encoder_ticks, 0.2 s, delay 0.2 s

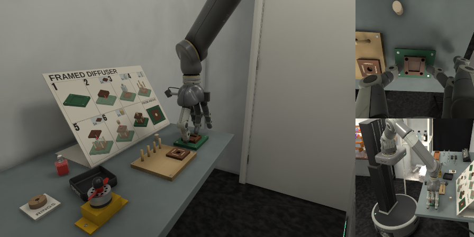R joints 44 47 25 93 -40 53 55, 595 -261 39, 0 0 -100, 24 -97 0, 59, tips 0 -43 176, 30 102 173, 0 39 178, -30 102 173. Torso joints 764. Camera 179 242 306, 66 -68 -31, -73 -69 -2
2546,2585,2330,3107,1596,2649,2672,59,0,-43,176,30,102,173,0,39,178,-30,102,173,764

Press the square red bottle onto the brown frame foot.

2563,2490,2350,3171,1624,2681,2653,61,0,-44,176,30,122,159,0,41,178,-30,122,159,764
